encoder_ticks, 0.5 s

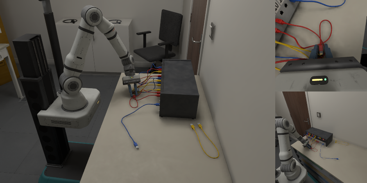R joints -38 20 132 -51 52 145, 420 105 20, 26 -57 -78, -91 -41 0, 22. Torso joints 370. Base. Camera 629 -1067 745, -13 85 -51, 99 15 -1
1620,2280,3545,1468,2639,3693,22,370,0,0,2048

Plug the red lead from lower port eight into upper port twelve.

1621,2280,3545,1468,2638,3693,0,370,0,0,2048
